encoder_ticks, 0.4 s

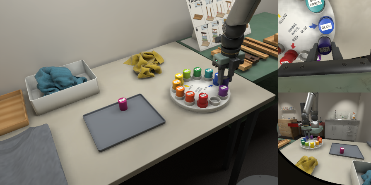R joints 54 26 -34 134 32 28 -14, 79 -359 832, 0 0 -100, -98 18 0, 33. Torso joints 482. Base. Camera 715 156 1361, -34 -73 -60, -87 48 -9
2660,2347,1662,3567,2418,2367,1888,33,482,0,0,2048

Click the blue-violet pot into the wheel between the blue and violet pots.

2693,2393,1699,3565,2486,2332,1827,0,482,0,0,2048
